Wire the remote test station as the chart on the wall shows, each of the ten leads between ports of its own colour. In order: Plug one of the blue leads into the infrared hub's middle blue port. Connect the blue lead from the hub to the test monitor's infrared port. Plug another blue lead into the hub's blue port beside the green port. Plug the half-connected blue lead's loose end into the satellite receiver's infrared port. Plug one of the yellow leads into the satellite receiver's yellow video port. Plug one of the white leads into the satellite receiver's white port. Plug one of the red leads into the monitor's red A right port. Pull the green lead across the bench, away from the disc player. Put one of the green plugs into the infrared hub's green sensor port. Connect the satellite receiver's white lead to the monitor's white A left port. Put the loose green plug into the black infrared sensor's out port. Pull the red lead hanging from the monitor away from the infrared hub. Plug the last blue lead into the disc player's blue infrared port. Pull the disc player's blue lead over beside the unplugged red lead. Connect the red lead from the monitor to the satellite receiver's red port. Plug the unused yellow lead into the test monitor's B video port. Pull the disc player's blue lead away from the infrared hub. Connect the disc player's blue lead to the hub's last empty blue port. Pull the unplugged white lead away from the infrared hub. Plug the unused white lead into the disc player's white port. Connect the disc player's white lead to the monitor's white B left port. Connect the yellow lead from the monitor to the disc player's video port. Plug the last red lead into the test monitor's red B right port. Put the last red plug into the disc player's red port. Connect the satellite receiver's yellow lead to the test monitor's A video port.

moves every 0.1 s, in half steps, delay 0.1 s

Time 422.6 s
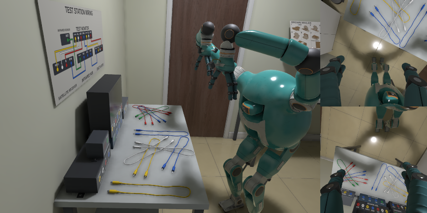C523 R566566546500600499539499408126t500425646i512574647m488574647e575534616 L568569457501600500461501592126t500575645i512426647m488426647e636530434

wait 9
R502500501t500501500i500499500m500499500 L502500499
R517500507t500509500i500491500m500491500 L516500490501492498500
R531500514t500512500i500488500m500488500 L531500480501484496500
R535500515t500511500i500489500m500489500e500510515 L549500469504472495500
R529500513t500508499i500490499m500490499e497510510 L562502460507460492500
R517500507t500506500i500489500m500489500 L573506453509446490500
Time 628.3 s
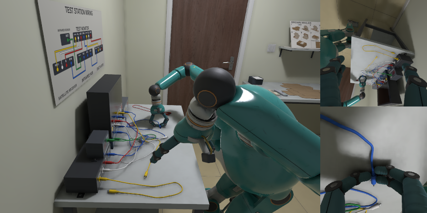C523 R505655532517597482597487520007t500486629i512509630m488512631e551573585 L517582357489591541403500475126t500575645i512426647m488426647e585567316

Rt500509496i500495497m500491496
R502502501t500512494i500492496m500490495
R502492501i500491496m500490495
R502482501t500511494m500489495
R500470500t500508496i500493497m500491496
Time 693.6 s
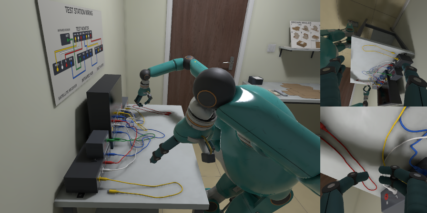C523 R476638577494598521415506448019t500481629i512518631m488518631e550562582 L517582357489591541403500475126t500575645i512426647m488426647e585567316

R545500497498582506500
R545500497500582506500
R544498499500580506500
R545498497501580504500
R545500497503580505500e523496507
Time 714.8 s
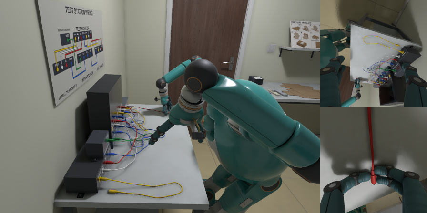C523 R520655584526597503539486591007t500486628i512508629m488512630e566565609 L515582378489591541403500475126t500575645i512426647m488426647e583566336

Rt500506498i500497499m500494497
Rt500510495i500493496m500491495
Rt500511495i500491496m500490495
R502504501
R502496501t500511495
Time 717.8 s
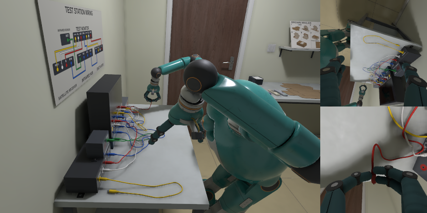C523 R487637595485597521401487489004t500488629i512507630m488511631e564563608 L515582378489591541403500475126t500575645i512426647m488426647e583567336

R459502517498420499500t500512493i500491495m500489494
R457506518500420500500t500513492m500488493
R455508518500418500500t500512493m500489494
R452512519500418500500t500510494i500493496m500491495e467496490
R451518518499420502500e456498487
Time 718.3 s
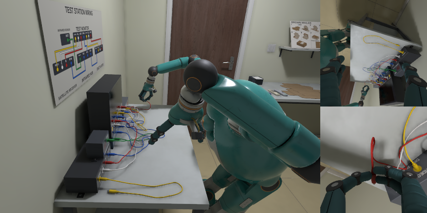C523 R474639600475597504437486424003t500488630i512507630m488511631e562564607 L515582378489591541403500475126t500575645i512426647m488426647e583567336

R451524517499424502500i500492496m500490495e445500481
R454532515500432500500e441514480
R453526511499448502500t500511493i500491495m500490494e437520479
R458526506500464500500t500510494i500492496
R462516501502480501500m500491495
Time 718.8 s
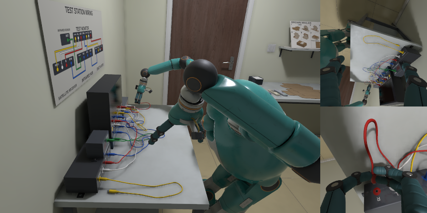C523 R461646604477597488492485401004t500488630i512507631m488511632e547566602 L515582378489591541403500475126t500575645i512426647m488426647e583566336

R469510499
R481504501
R494500500499500502500
hold
hold
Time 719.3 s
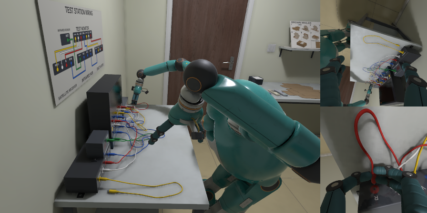C523 R456648604477596487497486401004t500488630i512507631m488511632e539569599 L515582378489591541403500475126t500575645i512426647m488426647e583566336

R494500500t500511493i500491495m500490494
R487498500t500512493m500489494
R485498500
R485500502t500512492
R487500500
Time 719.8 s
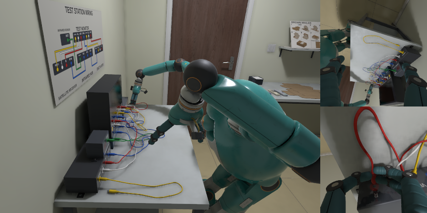C523 R453647604477596487497486401003t500488630i512507631m488511632e537570598 L515582378489591541403500475126t500575645i512426647m488426647e583566336

R490500499
R490500499
R489500501
R489500501
R485498500t500513492i500490494m500488493
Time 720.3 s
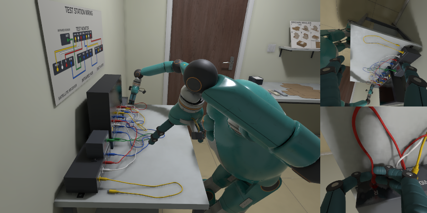C523 R450647604477596487497486401003t500488630i512507631m488511632e534571596 L515582378489591541403500475126t500575645i512426647m488426647e583566336

R484498499t500514490i500489493m500487492
R481498501t500516489i500487492m500485491
R481498501
hold
R496498499
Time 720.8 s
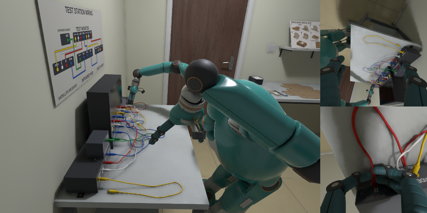C523 R448647604478597487497486401003t500488630i512506630m488511632e532573594 L515582378489591541403500475126t500575645i512426647m488426647e583566336

R504498499
R506500500
R504500499t500515489i500488493m500486491
Rt500516489m500485491
Rt500517488i500487492
hold
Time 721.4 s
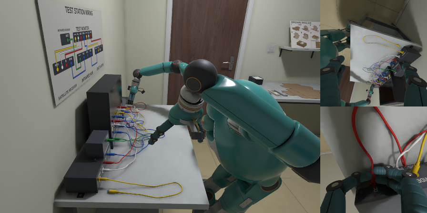C523 R449647604477596487497486401003t500488630i512507630m488510632e533572595 L515582378489591541403500475126t500575645i512426647m488426647e583566336

Rt500511492i500493495m500490493
Rt500501496i500503498m500500496
Rt500494499i500510500m500506498
Rt500493500i500511500m500508499
Rt500493502i500509501
Rt500497501i500504501m500503501
hold
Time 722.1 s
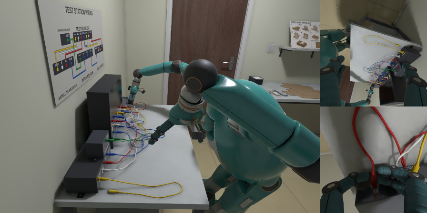C523 R449647604477596487497486401018t500482630i512517630m488517630e533572595 L515582378489591541403500475126t500575645i512426647m488426647e583566336

R502496501
R510484503
R520468502e524474511
R535454488e542460519
R546446466
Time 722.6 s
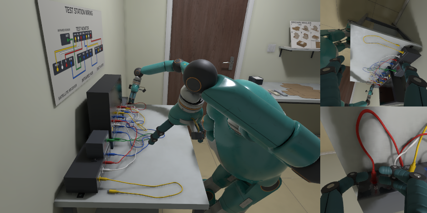C523 R451644604477596487497486401020t500481630i512518631m488518631e536569596 L515582378489591541403500475126t500575645i512426647m488426647e583566336

R541442435501500498500
R528440408
R520442393
R517448388
R516460384e493474488
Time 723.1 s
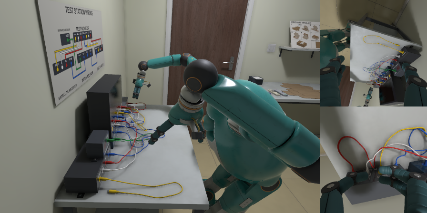C523 R461628584477597487497486401020t500481630i512518631m488518631e548560601 L515582378489591541403500475126t500575645i512426647m488426647e583567336

R519472382e485470481
R518484378499502498500
R518496378
R518498378
R518498378e456476458
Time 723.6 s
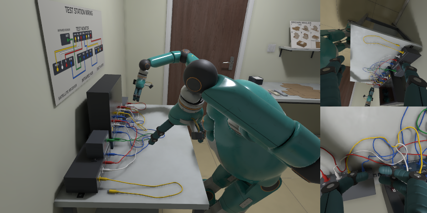C523 R466621551478597488496486401020t500481630i512518631m488518631e543554595 L515582378489591541403500475126t500575645i512426647m488426647e583567336

R519500376
R521500377501500498500
R520500379e447476434
R518500378e449474426
R518500378498502499500e451476419
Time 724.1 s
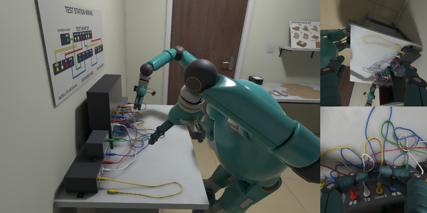C523 R471621517479597488496487401020t500481630i512518631m488518631e529547581 L515582378489591541403500475126t500575645i512426647m488426647e583566336

R518500378e454482411
R518498378e458484404
R518500378500500500500e463488401
R519500376e469492397
R519500376e475496394
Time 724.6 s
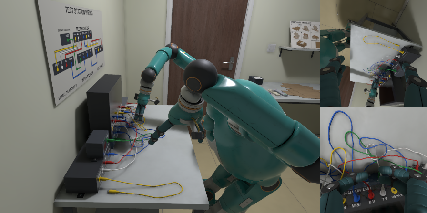C523 R476621482479597488495487401020t500481630i512518631m488518631e517542555 L515582378489591541403500475126t500575645i512426647m488426647e583566336

R518502378e482502394
R518504378498500499500e487508390
R517508380e496512390
R518508384
R517510396
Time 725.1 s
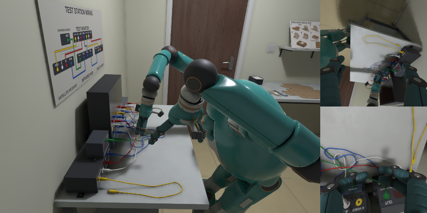C523 R482622448480597488495486401020t500481630i512518631m488518631e512543524 L515582378489591541403500475126t500575645i512426647m488426647e583566336

R513508414
R509508434e511516436
R506504452500502500500
R504502474
R502502492
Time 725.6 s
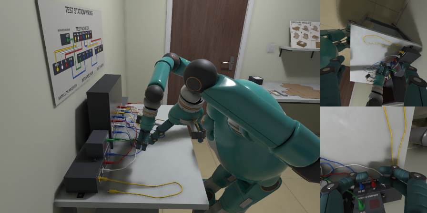C523 R485624426480597488494487401020t500481630i512518631m488518631e515548503 L515582378489591541403500475126t500575645i512426647m488426647e584566336

hold
hold
hold
B500504500
B500511500
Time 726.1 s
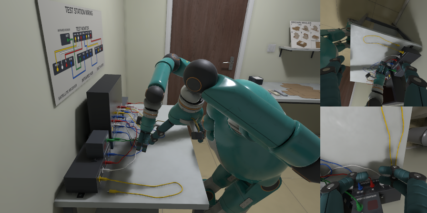C523 R485624425480597488494486401020t500481630i512518631m488518631e515549502 L515582378489591541403500475126t500575645i512426647m488426647e584566336

B500518500
B500524500
B500528500
B500531500
B500532500
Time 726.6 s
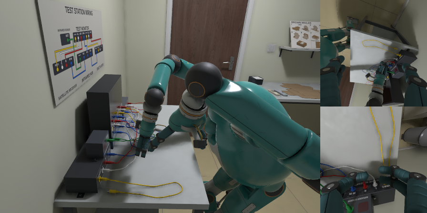C523 R485624415480597488494486401020t500481630i512518631m488518631e515549492 L515582367489591541403500475126t500575645i512426647m488426647e583566325

B500531500
B500529501
B500525501
B500519500
B500512500
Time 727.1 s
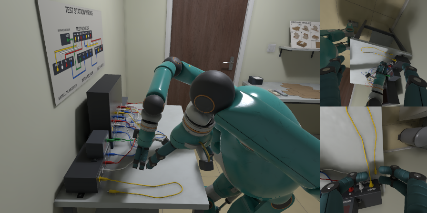C523 R485624398480597488494487401020t500481630i512518631m488518631e514549475 L515582350489591541403500475126t500575645i512426647m488426647e584566309

B500505500
hold
hold
hold
hold
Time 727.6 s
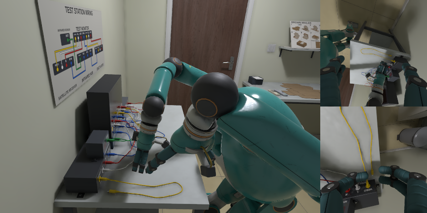C523 R485624395480597488494486401020t500481630i512518631m488518631e514549472 L515582348489591541403500475126t500575645i512426647m488426647e584566306

R485510500
R470520501
R454532501
R440540499
R427548499
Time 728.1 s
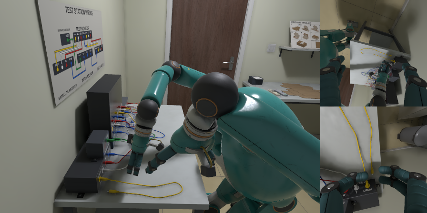C523 R479628395481597488494486401020t500481630i512518631m488518631e513554471 L515582347489591541403500475126t500575645i512426647m488426647e584566306

R423552500e494562473
R429552499
R442546499
R460538501
R477534499
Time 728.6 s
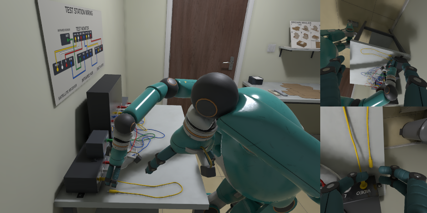C523 R460642395481597488494487401020t500481630i512518631m488518631e511572464 L515582347489591541403500475126t500575645i512426647m488426647e583567306

R490520499
hold
hold
hold
R509500490499500502500
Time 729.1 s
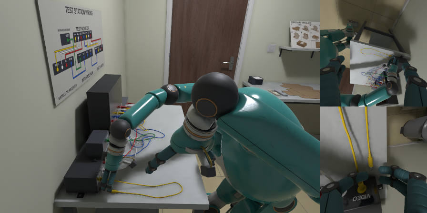C523 R457646395480597488494487401020t500481630i512518631m488518631e512577462 L515582347489591541403500475126t500575645i512426647m488426647e583567306

R519502479
R525510472499500502500
R525520472499500504500
R516526482
R506526495502498501500
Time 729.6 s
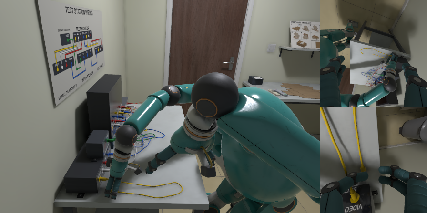C523 R462649389478597487494486401020t500481630i512518631m488518631e513577459 L515582347489591541403500475126t500575645i512426647m488426647e583567306

R498516512
R499504525500500500500e488480528
R498498529
R497500524
R498512514500500500500
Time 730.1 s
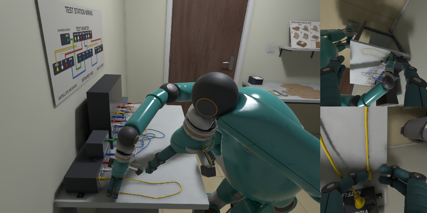C523 R462652393478597488495486401019t500481630i512518631m488518631e511576462 L515582347489591541403500475126t500575645i512426647m488426647e584566306

R500520506
R501520502
R500516500
hold
R501510498t500500501
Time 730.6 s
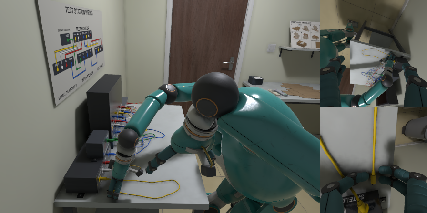C523 R462655395477597488495486401019t500482628i512518631m488518631e510577464 L515581347489591541403500475126t500575645i512426647m488426647e584566306

Ri500499500
hold
R501508498t500503502i500496500m500496500
Rt500504501i500495500m500495500
Ri500495500m500495500
Rt500502501i500495500m500495500
Rt500502502m500495500
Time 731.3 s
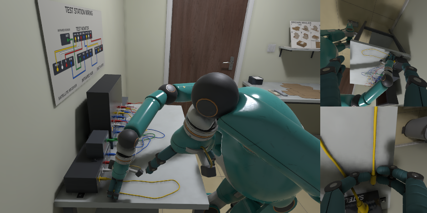C523 R462655395478597488495486401010t500486628i512514630m488513631e510577464 L515582347489591541403500475126t500575645i512426647m488426647e584566306

Rt500502501i500496501m500495500
Rt500500501i500496501m500499500
Rt500497501i500498501
Rt500504498i500497498m500495497
Rt500509495i500494496m500491495
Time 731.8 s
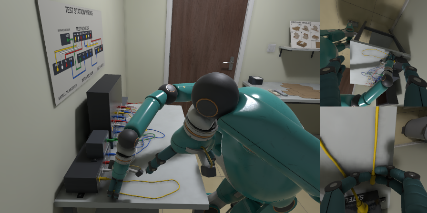C523 R462655395477597488495486401007t500486629i512510630m488510631e510577464 L515582347489591541403500475126t500575645i512426647m488426647e584566306

R500506500t500512493i500491495m500489494
R500496500
R501484498t500512494
R501470498t500511494i500494497
R500466500t500509496i500495498m500491496
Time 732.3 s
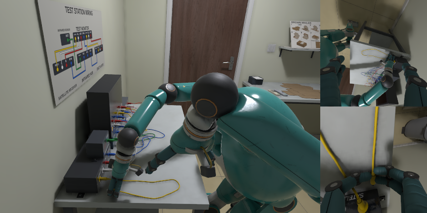C523 R462653395478597488495486401004t500488629i512508629m488509631e510576464 L515582347489591541403500475126t500575645i512426647m488426647e584566306

R500478500t500509495
hold
Ri500494497m500490495
hold
R501496502
R500476508502500501500
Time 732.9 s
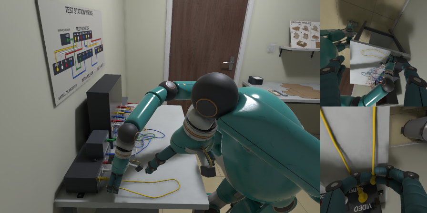C523 R462649395478597488495486401004t500488629i512508630m488509632e510574465 L515582347489591541403500475126t500575645i512426647m488426647e584566306

R500452515504498499500e503462511
R501428530507498498500e501446519
R503414545511498497500e501438530 Le502498501
R502410563515496498500t500510494i500493497e504432543
R505418581518494497500t500511493i500492496m500489493
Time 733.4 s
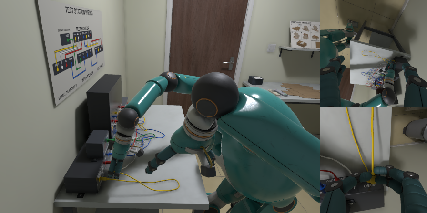C523 R462634401478597493496491400004t500488629i512508630m488509632e510562470 L515582347489591541403500475126t500575645i512426647m488426647e584566306

R505440602518494497500t500512492m500488493
R505470616520494498500t500513492i500491495m500487493e497454579
R505488623521494498500e502460578
R507498623521494498500e502470576
R507502623520494498500e504476576
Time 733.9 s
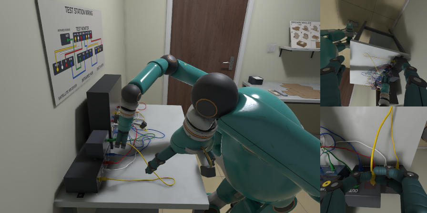C523 R464621430479597508502509400003t500488630i512508630m488509632e510547490 L515582347489591541403500475126t500575645i512426647m488426647e584566306

R507508623520496498500e507482575
R505518614517496499500e508488569
R501528601513496500500t500512492i500492496m500488493e506498562
R484528574509498498500t500511494i500493497m500489494e499510537
R467524546507500498500t500510494i500494497
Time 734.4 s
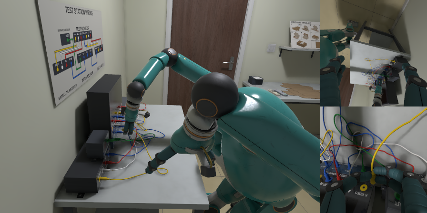C523 R465625464479595523507525403003t500488630i512508630m488509632e512544512 L515582347489591541403500475126t500575645i512426647m488426647e584566306

R463514520504500499500
R467504505
R482500499
hold
R500500500
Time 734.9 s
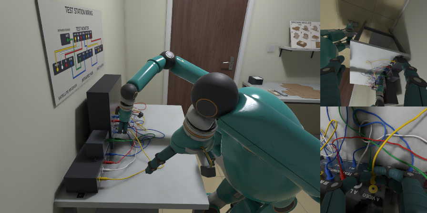C523 R457628469480595525508527404004t500488630i512508630m488509632e510547511 L515582347489591541403500475126t500575645i512426647m488426647e584566306

hold
R498500499t500511493i500493496
R494500500t500512492i500492495m500488493
R492502500
R490502499
R488500498
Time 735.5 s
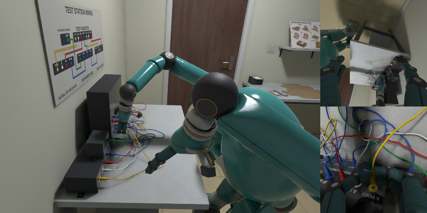C523 R456628469480595525507527404003t500488630i512508630m488509632e510548511 L515582347489591541403500475126t500575645i512426647m488426647e584566306

R488500498
R490500499
R492500500
R491500502
R487500500t500513492i500491495m500487493
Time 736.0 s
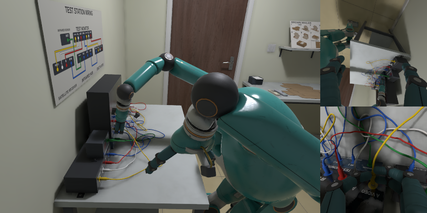C523 R453628468480595526507528404003t500488630i512508630m488509632e509549509 L515582347489591541403500475126t500575645i512426647m488426647e584566306

R485500500t500515490i500490494m500486491
R481498501t500516489i500489493m500485490
R479498500i500488493m500484490
R479498500
hold
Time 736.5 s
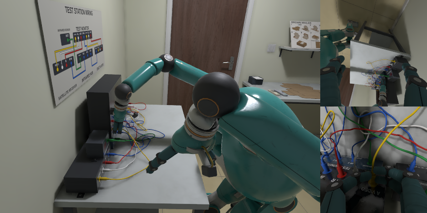C523 R451628469480595526508528404003t500488630i512507630m488509632e508551508 L515581347489591541403500475126t500575645i512426647m488426647e584566306

R496498501
R502498501
hold
R502500501i500490494m500485491
Rt500513492i500492496m500488493
hold
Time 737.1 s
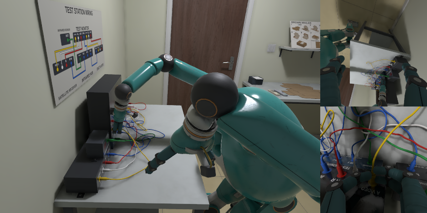C523 R451628469479594525507527404003t500488630i512507630m488509632e508550509 L515582347489591541403500475126t500575645i512426647m488426647e584566306

Rt500512492
Rt500508494i500496497m500493495
Rt500500498i500504499m500502497
Rt500494500i500509500m500508498
Rt500493501i500510501m500509499
Rt500494500
Ri500503501m500503501
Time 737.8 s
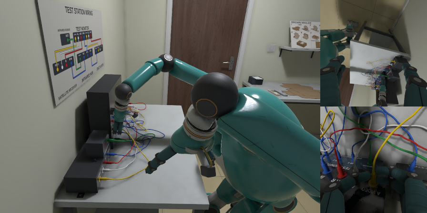C523 R451628469480595526508528404014t500483630i512515630m488515630e508550509 L515582347489591541403500475126t500575645i512426647m488426647e584566306

Rt500500499
R502496499
R507484496e507484498
R517472493
R538464493498500501500
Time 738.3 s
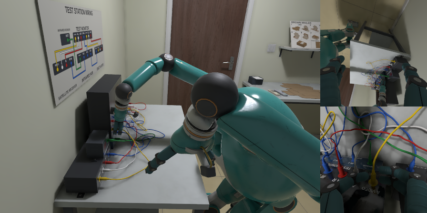C523 R452626468480595525508527404019t500481629i512518631m488518631e509549509 L515582347489591541403500475126t500575645i512426647m488426647e584566306

R559462497494500505500
R581464508491502508500e540448556
R598470521486502511500e552448576
R606474528481502513500
R608476530479504515500e557484603
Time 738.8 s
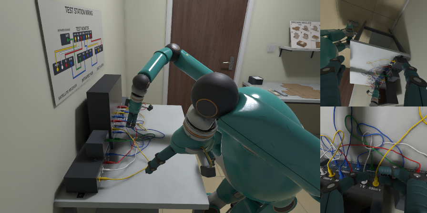C523 R470617469473595519505521402019t500482629i512518631m488518631e518537521 L515582347489591541403500475126t500575645i512426647m488426647e584566306

R604474529479504515500e549508600
R596476527481504513500e544518589
R583480523486504511500e537520570
R570484519491504508500e531516551
R554488514494502505500
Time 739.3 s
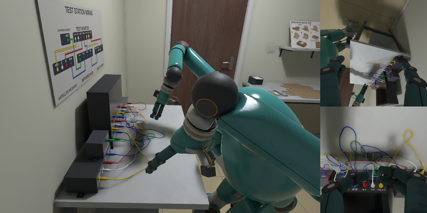C523 R497610476460592503501504400019t500481629i512518631m488518631e532538546 L515582347489591541403500475126t500575645i512426647m488426647e584566306

R538490512495502503500
R521496506
R506500502
hold
hold
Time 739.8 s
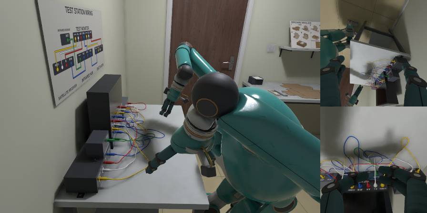C523 R506608479458591500499500400019t500481629i512518631m488518631e537539551 L515582347489591541403500475126t500575645i512426647m488426647e584566306

hold
hold
hold
hold
hold
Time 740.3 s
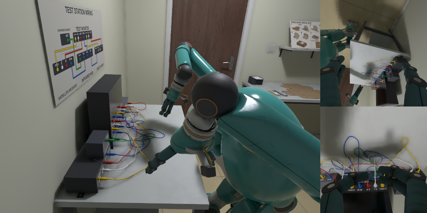C523 R506608479458591501499500400019t500481629i512518631m488518631e536539551 L515582347489591541403500475126t500575645i512426647m488426647e584566306

hold
hold
hold
hold
hold
